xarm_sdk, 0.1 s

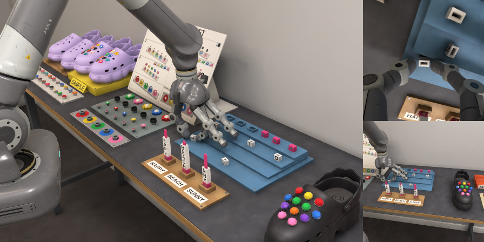R 537 220 25, 2 -2 -100, 66 -75 3, 22, tips 0 -24 176, 30 125 157, 0 22 178, -30 124 157. Base. Camera 277 -920 666, 18 87 -45, 97 -23 -7
arm.set_servo_cartesian([537.1, 220.0, 24.7, 178.2, 0.0, 41.3])
arm.set_gripper_position(125)
arm.move_thumb(0.0, -24.0, 176.0)
arm.move_index(30.3, 124.5, 157.0)
arm.move_middle(0.0, 21.7, 178.0)
arm.move_ring(-30.3, 124.2, 157.4)
base.move(0.0, 0.0, 0.0)

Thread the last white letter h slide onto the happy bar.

arm.set_servo_cartesian([537.6, 220.1, 23.7, 178.1, 0.0, 41.4])
arm.set_gripper_position(78)
arm.move_thumb(0.0, -19.0, 176.0)
arm.move_index(30.3, 124.4, 157.1)
arm.move_middle(0.0, 17.2, 177.9)
arm.move_ring(-30.3, 124.5, 157.1)
